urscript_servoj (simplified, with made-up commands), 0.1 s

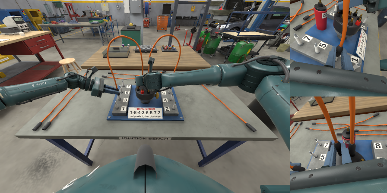R joints 95 20 -104 101 -152 61 91, 590 13 160, 84 23 -48, 25 -97 -1, 15. L joints 83 57 -98 88 -32 44 -78, 536 166 112, 22 -84 -49, -97 -25 0, 15. Torso joints 332. Base. Head 0 43. Camera 107 0 466, 74 0 -68, 0 -100 0
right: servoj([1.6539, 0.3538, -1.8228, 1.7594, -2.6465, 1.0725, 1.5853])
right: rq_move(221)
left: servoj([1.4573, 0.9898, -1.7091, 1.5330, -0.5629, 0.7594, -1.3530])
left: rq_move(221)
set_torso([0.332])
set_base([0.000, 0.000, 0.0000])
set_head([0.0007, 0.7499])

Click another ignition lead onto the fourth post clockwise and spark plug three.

right: servoj([1.6276, 0.3352, -1.8383, 1.7134, -2.6082, 1.0457, 1.5592])
right: rq_move(255)
left: servoj([1.4352, 0.9563, -1.7307, 1.4945, -0.5836, 0.7619, -1.3529])
left: rq_move(255)
set_torso([0.330])
set_base([0.000, 0.000, -0.0001])
set_head([-0.0010, 0.7495])
